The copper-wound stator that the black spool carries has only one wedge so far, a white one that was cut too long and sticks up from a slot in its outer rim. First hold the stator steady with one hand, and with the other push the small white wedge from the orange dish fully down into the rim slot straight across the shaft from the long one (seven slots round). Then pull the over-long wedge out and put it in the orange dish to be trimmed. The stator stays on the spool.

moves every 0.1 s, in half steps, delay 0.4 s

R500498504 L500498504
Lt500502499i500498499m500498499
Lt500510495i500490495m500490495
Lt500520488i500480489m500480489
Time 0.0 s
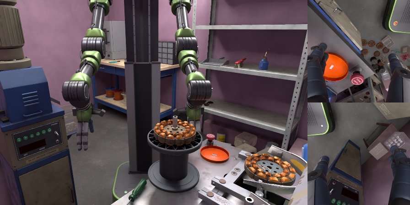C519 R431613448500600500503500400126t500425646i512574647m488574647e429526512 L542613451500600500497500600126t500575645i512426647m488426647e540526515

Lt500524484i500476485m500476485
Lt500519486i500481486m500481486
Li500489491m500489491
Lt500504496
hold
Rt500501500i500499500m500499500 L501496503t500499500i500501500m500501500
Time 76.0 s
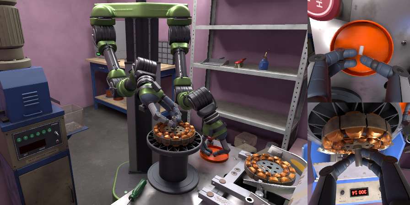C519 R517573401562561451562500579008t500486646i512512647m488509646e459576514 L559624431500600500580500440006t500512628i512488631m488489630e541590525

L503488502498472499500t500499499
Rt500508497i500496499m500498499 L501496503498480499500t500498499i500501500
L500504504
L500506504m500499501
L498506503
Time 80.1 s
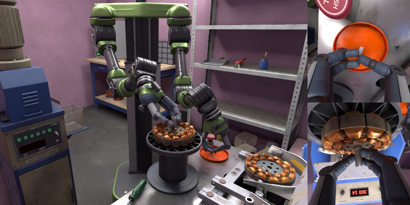C519 R517573401562561451562500579008t500486646i512512647m488509647e459576514 L560619431500600500587500452000t500507629i512492631m488496629e540588523

L498492503499500502500
L498466503488500509500
L495436504476500516500
L492416505468500523500
L488408504466500526500
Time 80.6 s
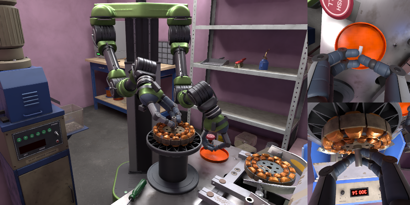C519 R516573401562561451562500579008t500486646i512512647m488509647e459576514 L559618431500600500588500452000t500507629i512492631m488496629e540588522

L483410501466500526500
L478412498466500526500
L472418497466500526500
L468420495465500528500
L464426495463500527500
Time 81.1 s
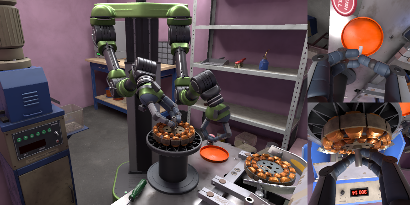C519 R516573401562561451562500579008t500486646i512512647m488509647e459576514 L558606431489598484587502451000t500507629i512492631m488496629e542590525

L462430494463500527500
L458436491463500527500
L456442488465500528500
L454448487465498528500
L452454483466498526500
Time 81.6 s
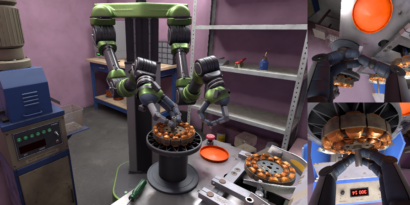C519 R516573401562561451562500579008t500486646i512512647m488509647e459576514 L552589429471587461587507451000t500507629i512492631m488496629e545591528

L452460483464500525500
L451464480463500527500
L451474480463500527500
L451480477463500527500
L452488476463500527500
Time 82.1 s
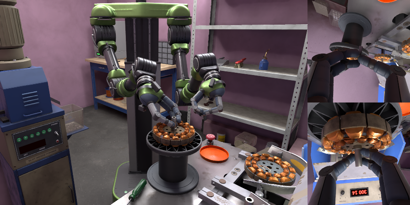C519 R516573401562561451562500579008t500486646i512512647m488509647e459576514 L543577425456567440586510449000t500507629i512492631m488496629e544594532

L455494473466500526500
L462502475475500518500
L469504477
L481504484
L490500494
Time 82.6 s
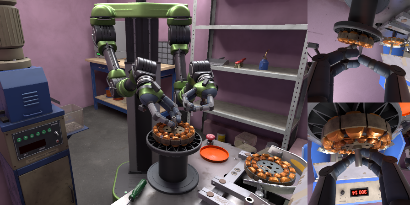C519 R516573401562561451562500579008t500486646i512512647m488509647e459576514 L533571419446540426583513446000t500507629i512492631m488496629e542598539

hold
hold
hold
hold
hold
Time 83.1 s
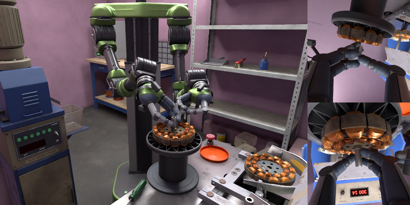C519 R516573401562561451562500579008t500486646i512512647m488509647e459576514 L527572414443528422582513445000t500507629i512492631m488496629e540599541

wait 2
L501500503502496497500
L502504504504494493500
L501506503507492492500
L499508502509490493500
L497508501508492495500
L496508502
hold
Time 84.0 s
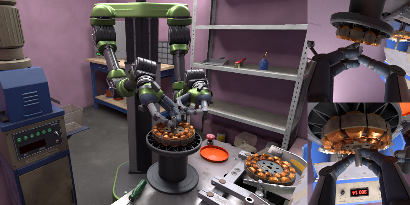C519 R516573401562561451562500579008t500486646i512512647m488509647e459576514 L528572414446530422584512447000t500507629i512492631m488496629e540599541

hold
Ri500498500m500498499
L499498502
hold
Ri500497499
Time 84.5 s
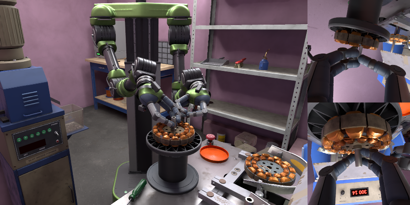C519 R516573401562561451562500579008t500486646i512512647m488509647e459576514 L528574414450535421586512451000t500507629i512492631m488496629e539599540

hold
hold
L499498502498502499500
L497498498498506499500
L497500498498508499500
L497498498
L497498501500504500500
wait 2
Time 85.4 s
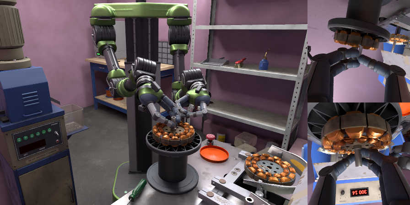C519 R516573401562561451562500579008t500485646i512512647m488509646e459576514 L527575413448535422585512449000t500507629i512492631m488496629e539599540

hold
L496498502
hold
L495498501
L496498500
hold
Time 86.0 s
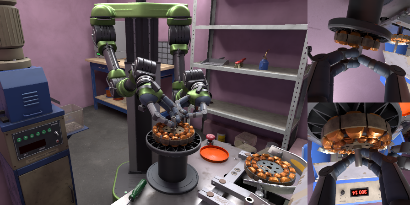C519 R516573401562561451562500579008t500485646i512512647m488509646e459576514 L527575413447535423584512447000t500507629i512492631m488496629e539599539

L497498501
hold
Li500505497
hold
hold
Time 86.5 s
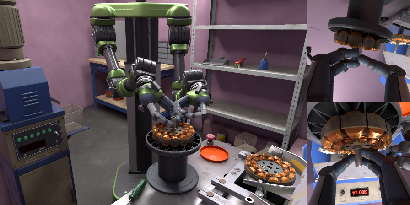C519 R516573401562561451562500579008t500485646i512512647m488509646e459576514 L526575413447535423584512447000t500507629i512492631m488496629e539598539

L499498502
L499498502501500498500
hold
L499500502
hold
L498502503501500498500
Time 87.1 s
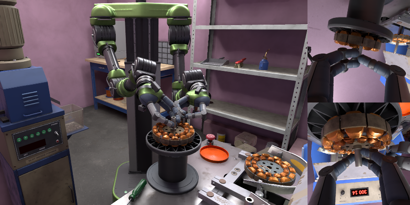C519 R516573401562561451562500579008t500485646i512512647m488509646e459576514 L526575412447535423584512447000t500508629i512492631m488496629e539598539

hold
hold
hold
L501498503503500499500
hold
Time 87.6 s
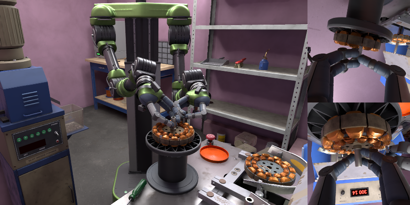C519 R516573401562561451562501579008t500485646i512512647m488509646e458576514 L526575412447535423584511447000t500508629i512492631m488496629e539598539

L502496501
L501494503
hold
hold
hold
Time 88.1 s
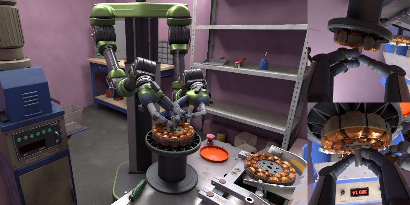C519 R516573401562561451562501579008t500485646i512512647m488509646e458576514 L526575412447537423584511447000t500508630i512492631m488496629e539598538

hold
L498498503498496499500
L497498505496490495500
L497498505494488494500
L497498505494488494500
hold
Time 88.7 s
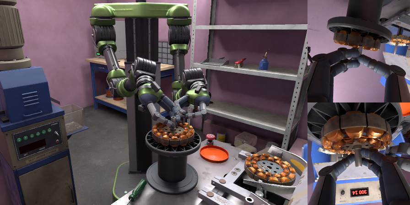C519 R516573401562561451562500579008t500485646i512512647m488509646e459576514 L526575412447537424584512447000t500508630i512492631m488496629e539598538

hold
L500498504498498499500
hold
hold
hold
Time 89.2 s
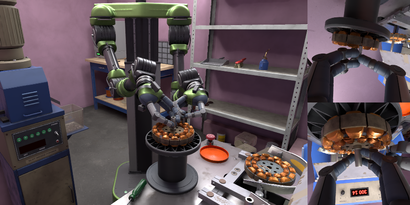C519 R516573401562561451562500579008t500485646i512512647m488509646e459576514 L526575412454536419588507453000t500508630i512492631m488496629e537599540

L499498502
L499500502
hold
hold
L500500504
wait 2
Lt500496498i500504499
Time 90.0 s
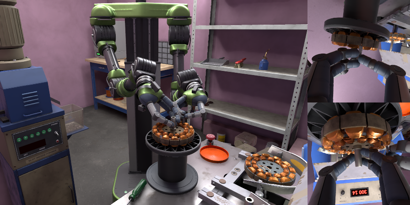C519 R516573401562561451562500579008t500485646i512512647m488509646e459576514 L526575412454536419588507454000t500508630i512492631m488496629e537599540

L499498502
hold
hold
hold
L500500504
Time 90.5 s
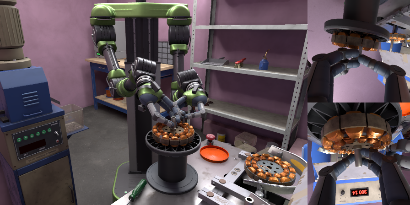C519 R516573401562561451562500579008t500485646i512512647m488509646e459576514 L526575412454536419588507453000t500507630i512492631m488496629e537599540

hold
hold
L501502503
hold
Li500504498m500501500
